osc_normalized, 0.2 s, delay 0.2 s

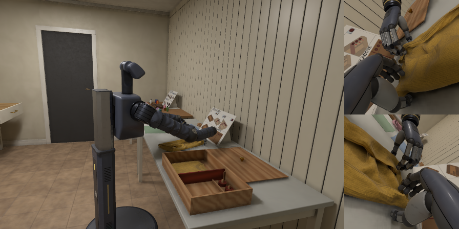R 712 -38 25, 28 28 -92, 21 92 34, 42, tips 15 19 124, 21 76 125, 4 76 125, -12 77 121, -28 78 109. L 711 102 25, 28 -28 -92, -21 92 -34, 42, tips 14 -19 124, 21 -77 125, 4 -76 125, -13 -76 121, -27 -78 109. Base. Camera -450 -1250 605, 55 81 -21, 83 -56 4

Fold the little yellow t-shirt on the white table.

[-0.004, -0.003, 0.013, 0.000, 0.007, 0.000, 0.03, 0.000, 0.000, 0.000, 0.000, 0.000, 0.000, 0.000, 0.000, 0.000, 0.000, 0.000, 0.000, 0.000, 0.000, 0.000, -0.003, 0.002, 0.019, 0.000, 0.000, 0.000, 0.00, 0.001, 0.007, 0.005, 0.000, 0.000, 0.000, 0.000, 0.000, 0.000, 0.000, 0.000, 0.000, 0.000, 0.000, 0.000, 0.000, 0.000, 0.000]
